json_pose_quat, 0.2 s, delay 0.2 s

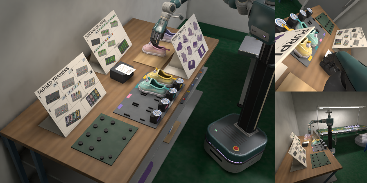R 493 -447 1022, 8 -11 -99, 86 51 1, 74, tips 15 3 124, 21 91 126, 4 92 126, -13 92 122, -28 93 108. Base. Camera 1586 1009 2115, -41 -64 -65, -85 53 0
{"arm": {"position": [0.493, -0.447, 1.022], "rotation": [0.059, 0.492, 0.868, -0.028], "gripper": 0.074, "thumb": [0.015, 0.003, 0.124], "index": [0.021, 0.091, 0.126], "middle": [0.004, 0.092, 0.126], "ring": [-0.013, 0.092, 0.122], "little": [-0.028, 0.093, 0.108]}, "base": [0.000, 0.000, 0.000]}

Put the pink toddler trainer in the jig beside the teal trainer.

{"arm": {"position": [0.426, -0.522, 1.000], "rotation": [0.020, 0.497, 0.868, -0.010]}}
